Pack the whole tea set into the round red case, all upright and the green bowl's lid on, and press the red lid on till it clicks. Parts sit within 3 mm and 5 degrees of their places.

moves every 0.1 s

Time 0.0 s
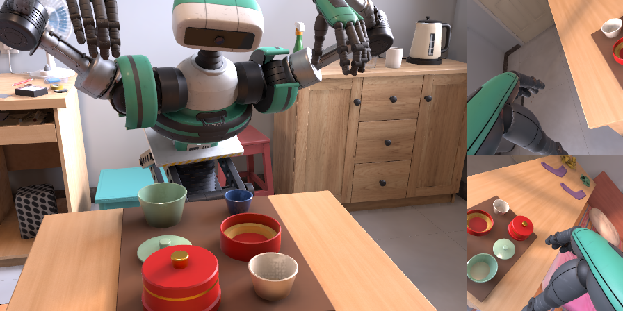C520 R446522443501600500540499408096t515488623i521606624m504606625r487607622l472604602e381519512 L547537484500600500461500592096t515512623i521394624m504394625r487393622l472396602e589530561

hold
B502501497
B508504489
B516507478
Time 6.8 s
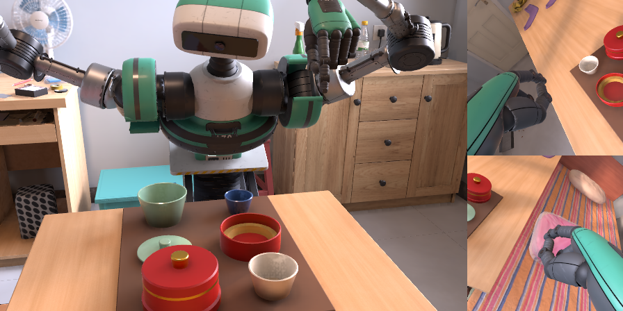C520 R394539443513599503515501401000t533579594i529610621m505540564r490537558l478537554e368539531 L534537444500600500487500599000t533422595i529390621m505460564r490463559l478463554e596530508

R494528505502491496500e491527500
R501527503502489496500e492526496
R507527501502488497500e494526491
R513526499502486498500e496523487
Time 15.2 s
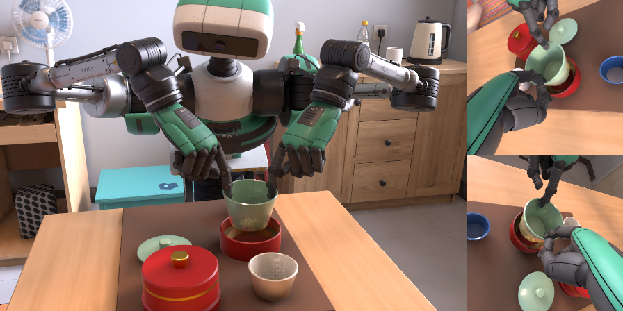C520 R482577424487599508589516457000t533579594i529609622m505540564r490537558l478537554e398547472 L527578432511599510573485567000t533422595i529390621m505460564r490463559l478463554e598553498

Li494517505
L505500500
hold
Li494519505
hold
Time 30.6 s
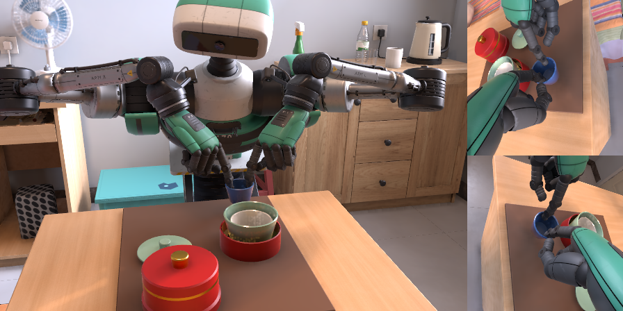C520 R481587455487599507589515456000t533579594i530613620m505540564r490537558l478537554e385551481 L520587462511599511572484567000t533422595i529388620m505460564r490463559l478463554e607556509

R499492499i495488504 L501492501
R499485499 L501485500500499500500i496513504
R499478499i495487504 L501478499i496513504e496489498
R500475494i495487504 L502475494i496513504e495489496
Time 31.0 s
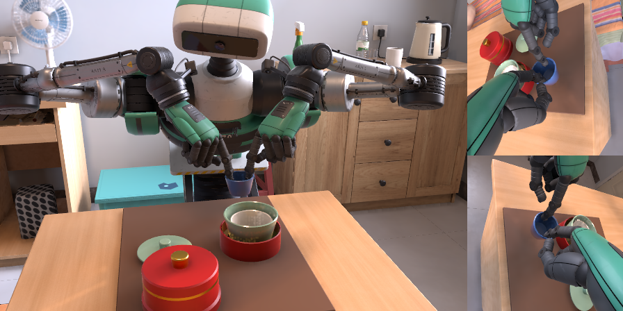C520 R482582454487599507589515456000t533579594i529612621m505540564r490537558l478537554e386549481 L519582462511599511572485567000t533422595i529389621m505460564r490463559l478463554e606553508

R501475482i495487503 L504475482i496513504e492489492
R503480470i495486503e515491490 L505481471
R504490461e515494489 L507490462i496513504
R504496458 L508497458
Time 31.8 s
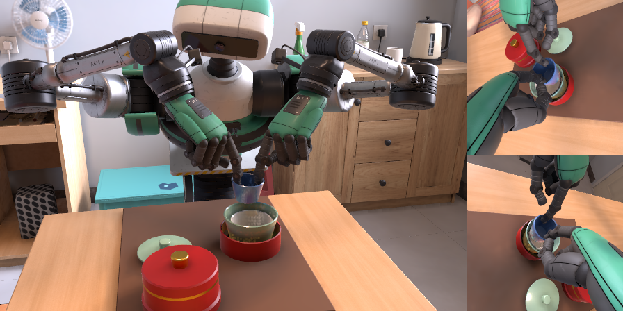C520 R486574428487599508589515456000t533579594i528608621m505540564r490537558l478537554e399546472 L522574435511599511573485567000t533422595i529390621m505460564r490463559l478463554e596551497

R499507484i496488503 L505507485
R498507491e502499499 L504507492
R498504496i496488504 L503504497
Li496513504
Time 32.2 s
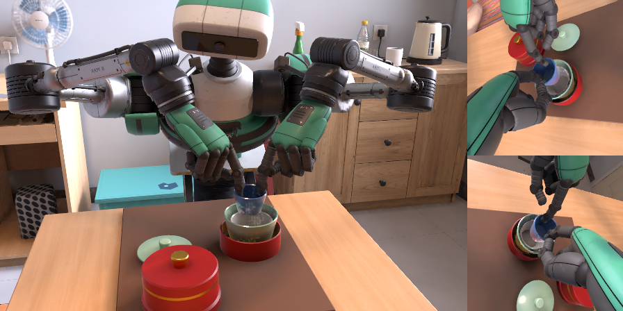C520 R486577423487599507589515456000t533579594i528608622m505540564r490537558l478537554e401546470 L523577431511599511573485567000t533422595i529390621m505460564r490463559l478463554e595552495

Ri497489503
Ri497491503
R497502499i497492503 L503502500i496512503
R498506498 L503506499
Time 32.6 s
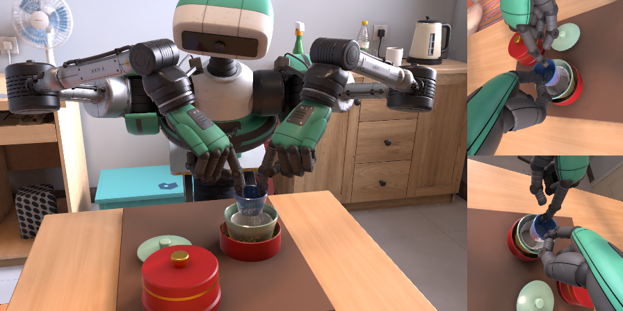C520 R487577423487599507589515456000t533579594i529609622m505540564r490537558l478537554e401547470 L523577431511599510573485567000t533422595i529391622m505460564r490463559l478463554e595552495

R499511498i496491503 L503512499
R499516498i496491503 L502517499
R499518498i496492503 L502518499i496509502
R499518499 L502518499e503504502
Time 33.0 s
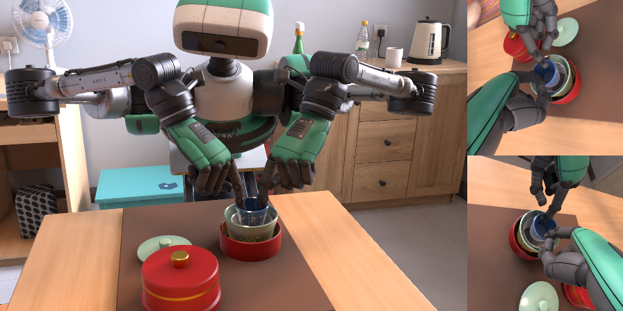C520 R487583423487599507589515456000t533579594i529610622m505540564r490537558l478537554e400549470 L523583430511599511573485567000t533422595i528393622m505460564r490463559l478463554e596555495

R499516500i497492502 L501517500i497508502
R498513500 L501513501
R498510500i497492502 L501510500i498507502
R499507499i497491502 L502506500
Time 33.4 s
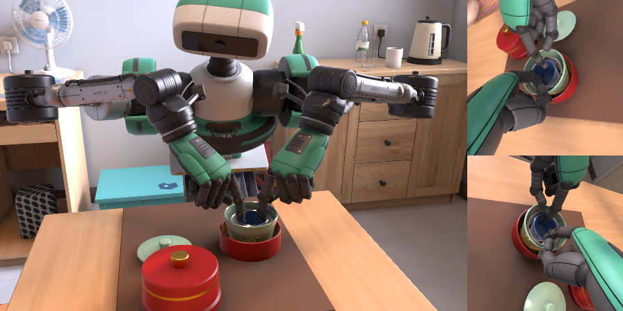C520 R487589423487599507588515456000t533579594i528609622m505540564r490537558l478537554e400551470 L523589430511599511572485567000t533422595i527393622m505460564r490463559l478463554e597557496

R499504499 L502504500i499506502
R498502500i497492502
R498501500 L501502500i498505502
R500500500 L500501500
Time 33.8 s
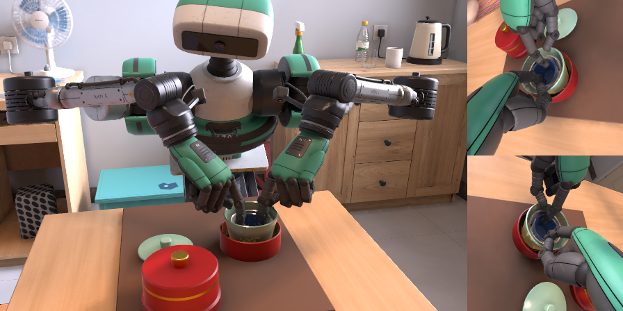C520 R487590423487599507588515456000t533579594i528608622m505540564r490537558l478537554e399552470 L523590430511599511572485567000t533422595i529391622m505460564r490463559l478463554e597557496

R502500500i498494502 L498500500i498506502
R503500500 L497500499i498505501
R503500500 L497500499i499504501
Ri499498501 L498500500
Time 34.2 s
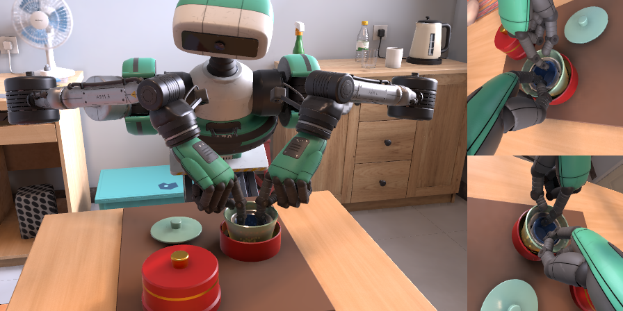C520 R488591423486599507588515455000t533579594i527604623m505540564r490537558l478537554e400552469 L521590429511599511572485568000t533422595i527395623m505460564r490463559l478463554e596557495

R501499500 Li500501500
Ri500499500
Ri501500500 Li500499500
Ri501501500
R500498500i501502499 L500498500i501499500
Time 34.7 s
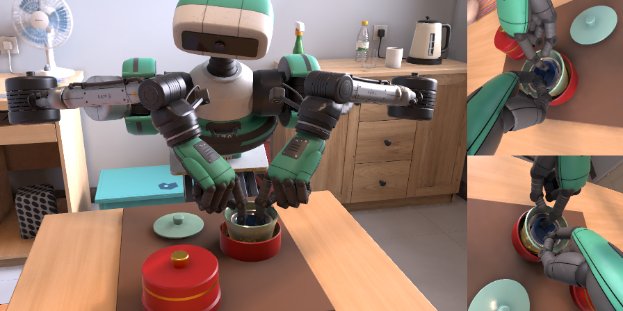C520 R489590423486599507588515455000t533579594i527604623m505540564r490537558l478537554e401552469 L521590429511599511572485568000t533422595i527394623m505460564r490463559l478463554e596557495

R500495500i501505498 L500495500i501497499
R500489501i501505498 L500489500
R500482501i501504499e502491501 L500482501i501497499
R497476500e502488502 L503475501
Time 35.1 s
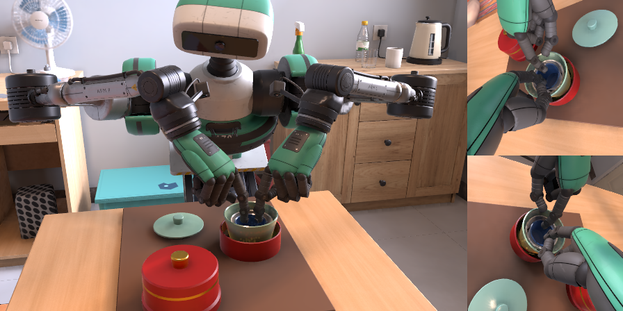C520 R489586423486599507588515455000t533579594i528609621m505540564r490537558l478537554e401550469 L521586429511599511572485568000t533422595i528391622m505460564r490463559l478463554e595556495

R490472499e498489504 L509471502
R484474499 L515474503
R479483498 L520484503
R482491497 L519491502
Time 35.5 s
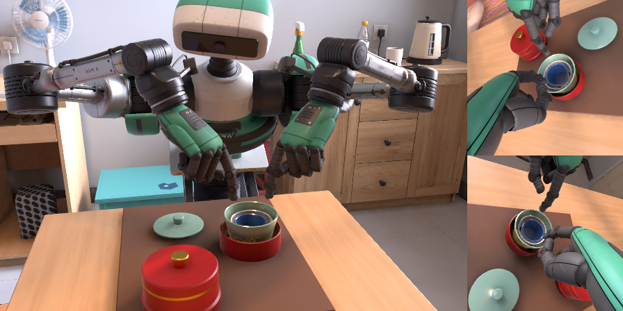C520 R484577422487599507588515455000t533579594i529610621m505540564r490537558l478537554e399547471 L526577430511599510572485568000t533422595i529390621m505460564r490463559l478463554e597553497

R490497498 L510497502
R498499500
hold
hold
Rt500498502
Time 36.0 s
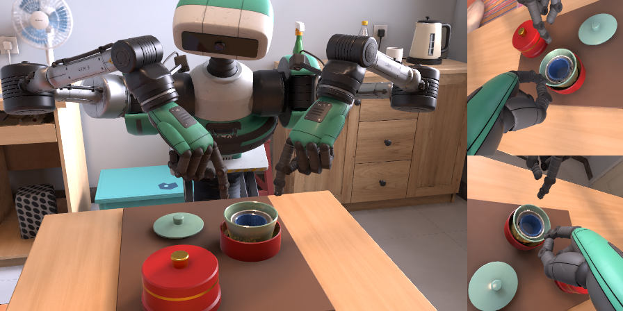C520 R480576422486599507588515455000t533579594i529610621m505540564r490537558l478537554e398547472 L530576431511599511572485568000t533422595i529390621m505460564r490463559l478463554e598553498

Rt499486514i499499501m500498510r500500501
Rt495461528i497498502m500508537l501500501
Rt489427528i496496502m500536555r500501504l501501502
Rt487433516i496496502m501559546r500501504l501501503
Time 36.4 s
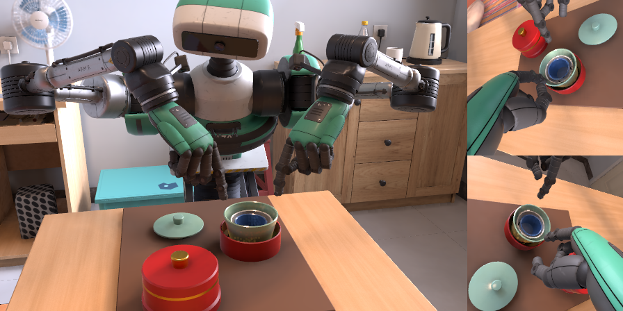C520 R480576422486599507588515455023t528539623i526608623m505548604r490538560l478538555e398547472 L530576431511599511572485568000t533422595i529390621m505460564r490463559l478463554e598553498

Rt487450500m501552522r500503506l501500502
Rt492475495m501530503r500502504l500500502
Rm501515500
hold
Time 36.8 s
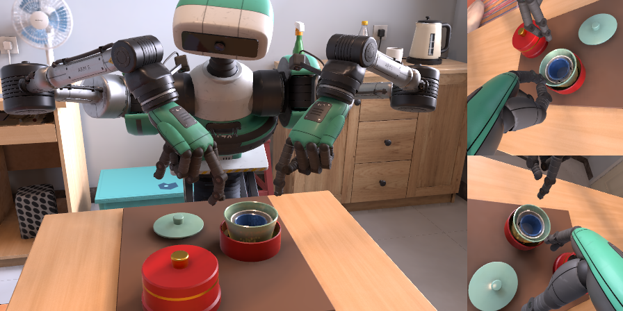C520 R480576422486599507588515455096t516489623i524606624m506603625r490540566l478538558e398547472 L530576431511599511572485568000t533422595i529390621m505460564r490463559l478463554e598553498

Rm500504500l501501501
hold
R498499503500503500500t500510502i500495501m500495500 L500496500
R495500510499508499500t500516502i500490501m500489500 L501490501498499501500e502494504
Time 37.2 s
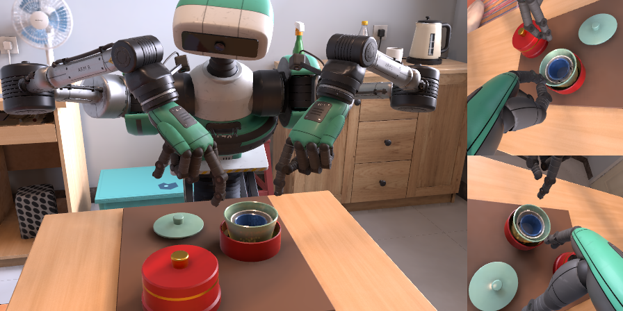C520 R480576422486599507587515454096t515490623i524604625m507605625r490540566l479539559e397547472 L530575431511599511572485568000t533422595i529390621m505460564r490463559l478463554e598553498

R492500516497513497500t500515501i500488501m500488500 L506484503496499503500
R491500519496515497500t500511500i500489500m500488500 L515481506495498505500
R492503519497516497500t500510500i500489500m500488500 L525485508494498506500
R493506518497516497500t500512500i500490500m500488500 L535492510494497507500
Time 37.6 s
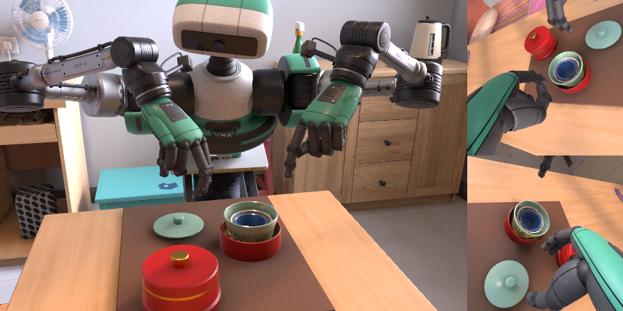C520 R477576429492600505576509436065t515508625i523588626m506589625r490540566l479539559e389548479 L535569432505600504571494570000t533422595i529390621m505460564r490463559l478463554e603552504

R493510515497516497500t500505500i500489500m500488500 L540497512493497507500
R495514511497516497500t500503500i500496500m500495500 L541499513492497507500
R497518507498516497500t500502500i500495500m500495500 L538500512493497507500
R498520503498516497500e494503505 L533500510495498506500
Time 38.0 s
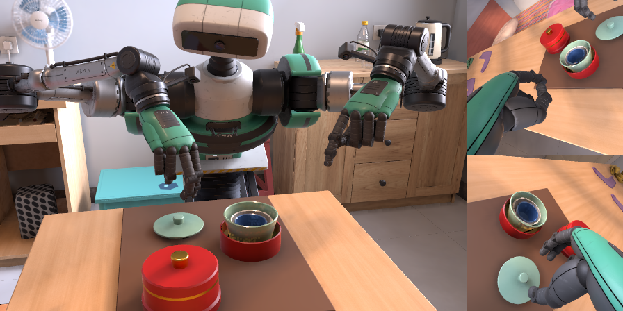C520 R475582434498600502559503419049t515514625i523579626m506579625r490540566l479539559e383550483 L552568437494600492567510573000t533422595i529390621m505460564r490463559l478463554e613558521

R499520501497514498500i500498500m500498500e497501503 L526500508497499504500
R499517500498509499500t500513498i500493499m500493498r500500498l500500499 L518500506e505499516
R500513500t500501500i500498500m500499500r500500501l500500501 L511500503
R500505500500501500500t500499500i500501500m500502500r500500501l500500501 L505498501
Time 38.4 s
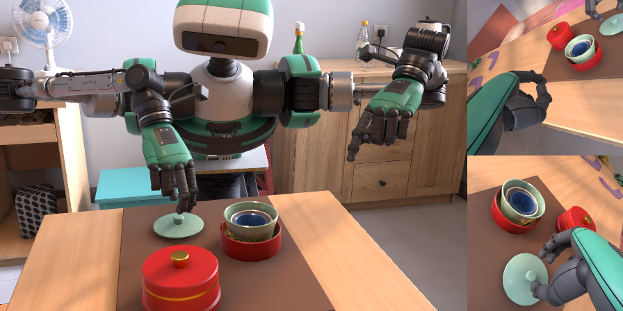C520 R474589434500600500547500412035t515522624i523573625m506573624r490540565l479539559e382551484 L560568439491599489566514573000t533422595i529390621m505460564r490463559l478463554e616559529

R500502501r500500501
hold
hold
R499504501t500506500i500494500m500495500
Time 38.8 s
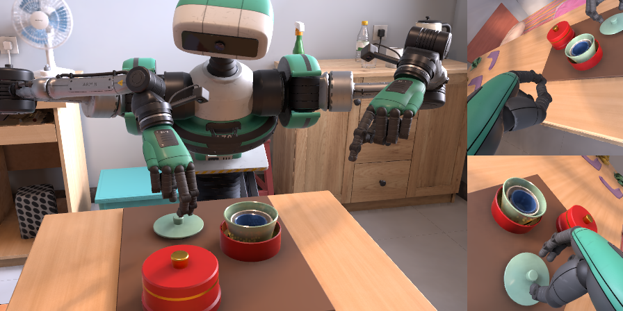C520 R474590434500600500547500412043t515518624i524576626m506577625r490540566l479539560e382551484 L561568439491599490566514573000t533422595i529390621m505460564r490463559l478463554e616559529

R499509501
R500512501t500506500i500494500
R500512501t500505500i500494500m500495500
R500511501i500494500
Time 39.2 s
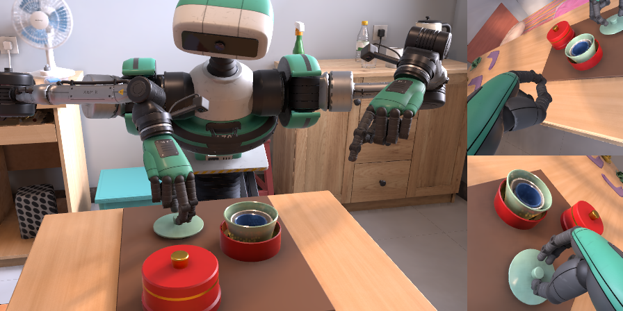C520 R474595434500600500547500412029t515525625i524568626m506571625r490540566l479539560e382553484 L561568439491599490566514573000t533422595i529390621m505460564r490463559l478463554e616559529

R500508501t500504500i500494500m500495500
Rt500504500i500494500m500495500
R500501500t499505500i500494500m500495500
Rt499505500i500494500m500495500
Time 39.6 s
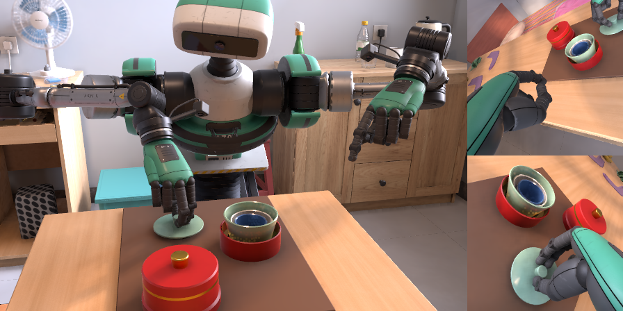C520 R474597435500600500547500412016t515530625i524560626m506564625r490540566l479539560e382554484 L561568439491599490566514573000t533422595i529390621m505460564r490463559l478463554e616559529

Rt500502500i500494500m500495500
Rt500499499i500493499m500495500
Rt500503499i500497499m500499500
Rt500509498i499497499m500499499r500500499l500500499
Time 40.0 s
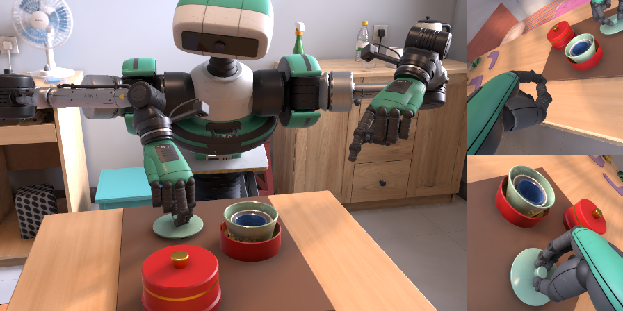C520 R474597434500600500547500412013t515529624i524556626m506560625r490540566l479539560e382554484 L561568439491599490566514573000t533422595i529390621m505460564r490463559l478463554e616559529

Rt501514497i499497499m500498499r500500497l501500497
Rt501515496i499495498m500496498
Rt502513496i499494497r500500497l501501497
R500499500i498493497m499494497r500500497l501500497
R500495500r500500497l500500498
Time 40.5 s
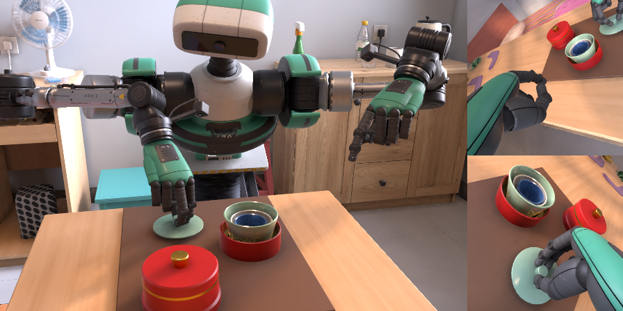C520 R474597434500600500547500412011t515533624i524556625m506561625r490540562l479539556e382554484 L561568439491599490566514573000t533422595i529390621m505460564r490463559l478463554e616559529

R500490500r500500497l500500498
R500484501
R500477501r500501497l500501498
R501469500
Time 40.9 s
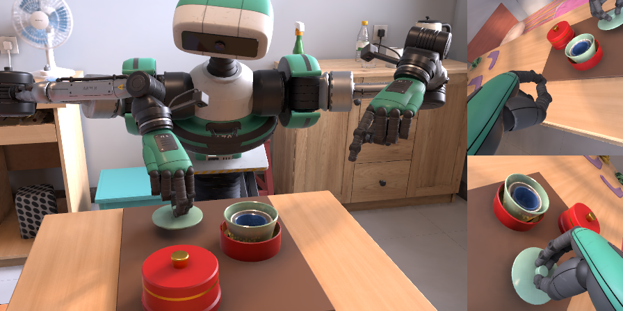C520 R474591435500600500547500412011t515533624i524557625m506561625r490540559l479540553e382552484 L561568439491599490566514573000t533422595i529390621m505460564r490463559l478463554e616559529

R503464499e506485499
R514467494r500501498l500501499
R527474488
R537486484
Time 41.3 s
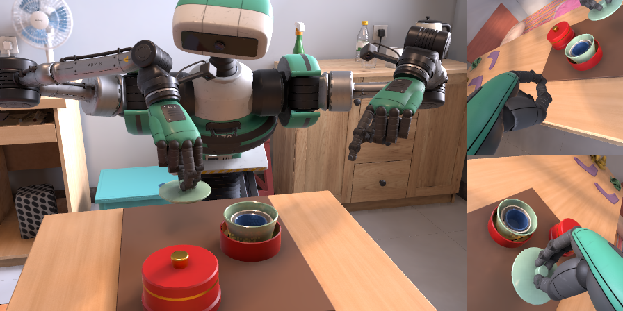C520 R480577432500600500547500412011t515533624i524557625m506561625r490541557l478541552e389545480 L560568439491599490566514573000t533422595i529390621m505460564r490463559l478463554e616559529

R540495482t501512497r499501499l500501499
R541499483e536490479
R539499484e534491483
R534500486e532494486
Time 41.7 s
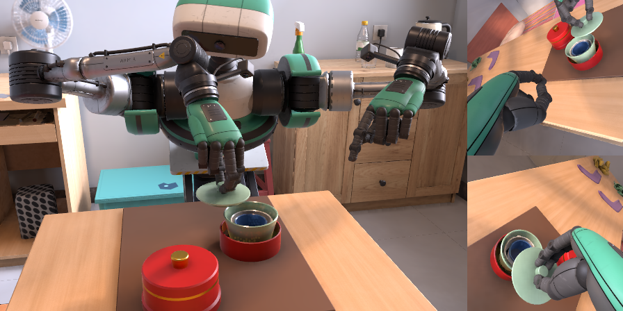C520 R497576425500600501547501412011t515532624i524557625m506561625r490542556l478542551e405541470 L561568439491599490566514573000t533422595i529390621m505460564r490463559l478463554e616559529

R527502488
R519503490 L500500500
R512502494
R506502499
